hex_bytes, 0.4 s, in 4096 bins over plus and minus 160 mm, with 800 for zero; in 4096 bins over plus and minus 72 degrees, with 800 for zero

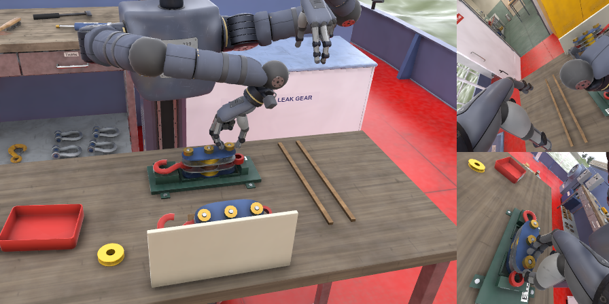R 28 637 1041, 0 100 0, -100 0 -3, 30, tips 15 24 124, 24 70 125, 6 69 126, -10 40 66, -22 40 59. L 226 403 1136, 0 100 0, -36 0 93, 96, tips 15 12 123, 23 -106 124, 6 -106 125, -10 -40 66, -21 -39 60. Base. Camera 734, 2 54 84, 100 -4 0

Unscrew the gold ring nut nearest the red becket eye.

8018067FF7FE803D45B0780080080080080080080080080080080080080B7F2807800800800800800800000800800800800800800800800800800800800800800800800800800
